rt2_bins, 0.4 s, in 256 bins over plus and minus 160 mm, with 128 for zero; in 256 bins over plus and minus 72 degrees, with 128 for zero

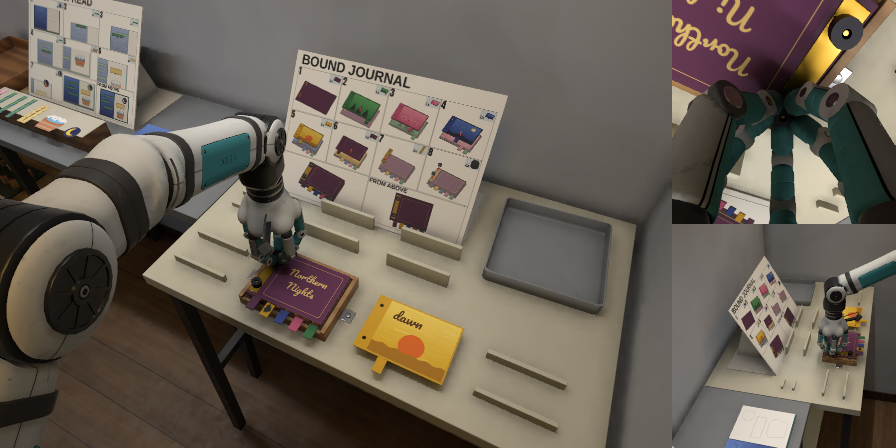R 594 400 51, 0 0 -100, -2 100 0, 13, tips 0 -14 146, 13 -4 146, 6 13 145, -10 11 146, -12 -9 146. Base. Camera 346 -121 703, 41 56 -72, 78 -62 -3

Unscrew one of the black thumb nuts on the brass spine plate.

0 128 128 127 129 128 208 255 128 128 128 128 128 128 128 128 128 128 128 128 128 128 128 128 128 128
